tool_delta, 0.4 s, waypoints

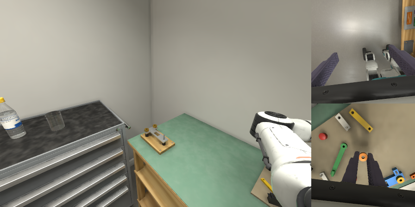R 636 508 274, 0 100 0, 1 0 -100, 20. L -343 241 64, 0 100 0, 77 0 64, 128. Base. Head -40 25. Camera 560, 0 42 91, 100 0 0

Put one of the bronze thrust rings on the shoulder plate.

R494496485500500499480 L500500500 B500500500
